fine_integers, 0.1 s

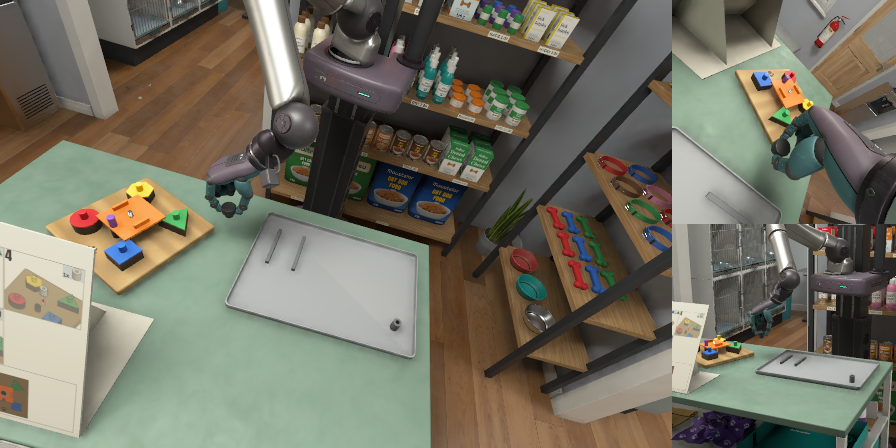R 581 -37 110, 0 1 -100, 36 -93 -1, 13, tips 15 27 124, 16 67 125, 7 45 62, -10 42 56, -22 42 51. Base. Camera 997 253 633, -69 -11 -72, -36 91 21
58083,-3659,10981,-30813,-5769,-13,1322,1545,2743,12391,1580,6655,12501,675,4475,6240,-1009,4250,5582,-2200,4166,5066,0,0,0

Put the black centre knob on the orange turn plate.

60824,-9853,11209,-31093,-4168,-59,0,1629,3674,12162,1692,5702,12260,677,4478,6231,-1021,4269,5569,-2142,4121,5096,4,7,-1
